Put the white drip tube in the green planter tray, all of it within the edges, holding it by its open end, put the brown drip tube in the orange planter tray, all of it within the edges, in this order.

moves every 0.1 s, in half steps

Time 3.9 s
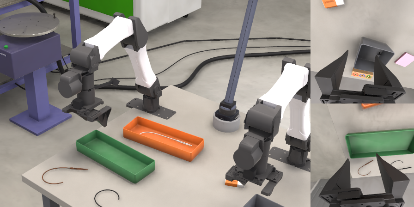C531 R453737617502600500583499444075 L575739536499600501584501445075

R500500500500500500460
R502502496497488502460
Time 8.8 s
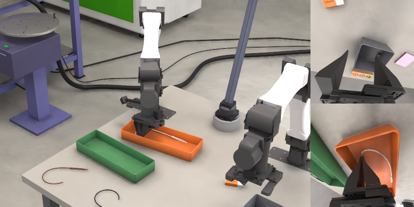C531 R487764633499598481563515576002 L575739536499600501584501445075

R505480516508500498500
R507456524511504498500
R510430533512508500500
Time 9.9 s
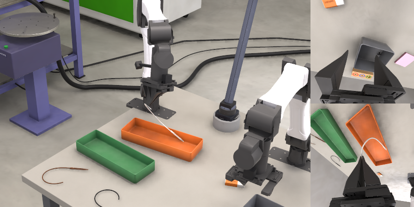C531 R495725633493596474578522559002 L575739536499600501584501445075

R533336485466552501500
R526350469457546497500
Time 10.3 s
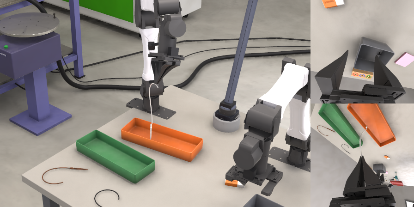C531 R500703628490590458587528540002 L575739536499600501584501445075

R452440414483540491500
R425472396495538491500
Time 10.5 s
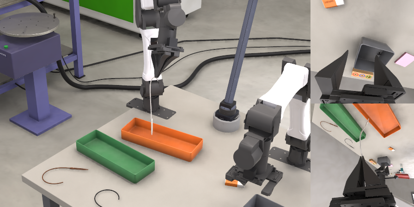C531 R499697624488587452591529530002 L575739536499600501584501445075

R410492386502534492500
R415504390502528492500
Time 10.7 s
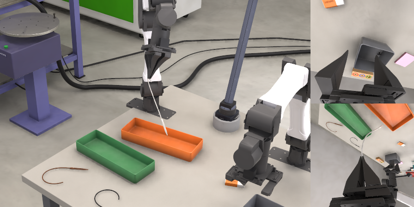C531 R493696616484587453594528519002 L575739536499600501584501445075

R431504402498520492500
R450500418491514493500
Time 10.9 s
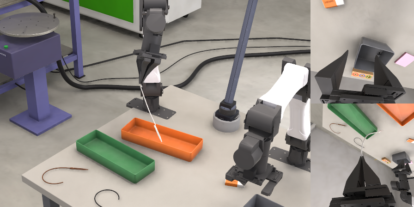C531 R487697609482588456596526513002 L575739536499600501584501445075

R468494438488510495500
R484492456
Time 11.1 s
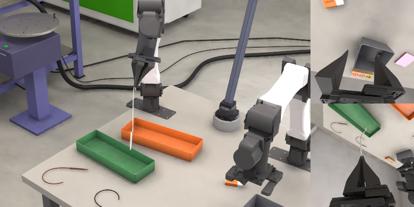C531 R484697605481588456596526509002 L575739536499600501584501445075

hold
hold
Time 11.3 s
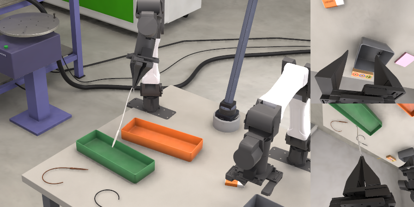C531 R483697604481587455596526508002 L575739536499600501584501445075

hold
R497496483
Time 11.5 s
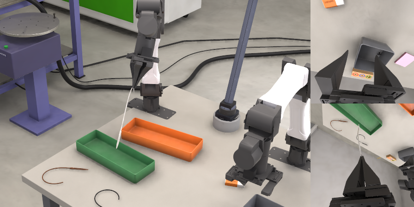C531 R483696604481587454596526508002 L575739536499600501584501445075

hold
hold
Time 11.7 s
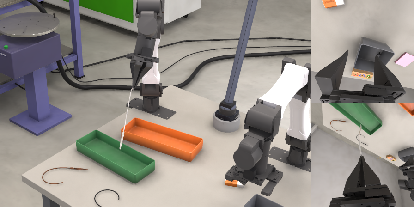C531 R483696603481587454596526508002 L575739536499600501584501445075

hold
hold
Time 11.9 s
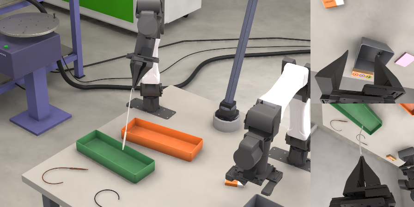C531 R483696603481587454596526508002 L575739536499600501584501445075

hold
hold
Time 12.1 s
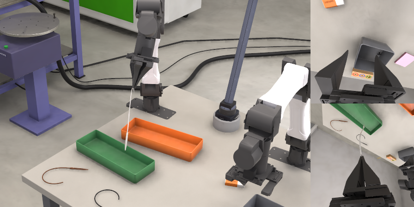C531 R483696603481587454596526508002 L575739536499600501584501445075

hold
hold
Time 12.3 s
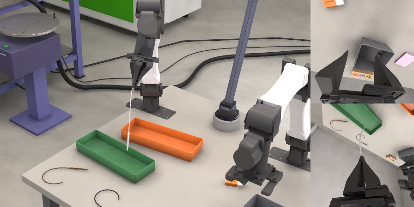C531 R483696603481587454596526508002 L575739536499600501584501445075

hold
hold
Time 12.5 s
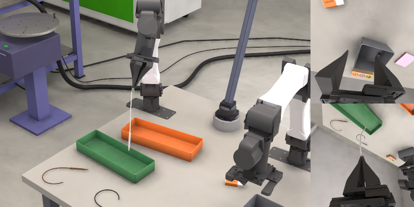C531 R483696603481587454596526508002 L575739536499600501584501445075

hold
hold
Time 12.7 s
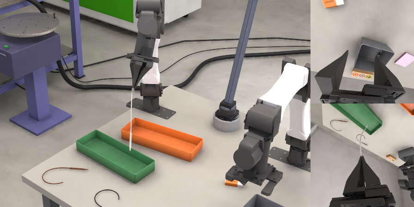C531 R483696603481587454596526508002 L575739536499600501584501445075

hold
hold
